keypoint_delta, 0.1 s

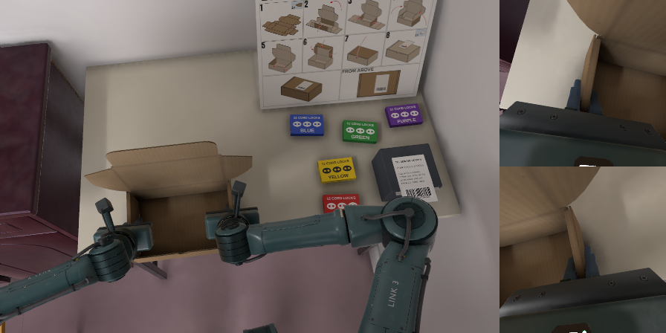R -52 903 267, -7 83 55, 99 1 11, 9. L -275 900 233, -7 84 54, 99 1 12, 9. Base. Camera 1709, -1 92 38, 100 1 0

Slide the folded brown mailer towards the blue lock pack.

R500502503508501501499500500 L499501502495501497504501499 B533484500
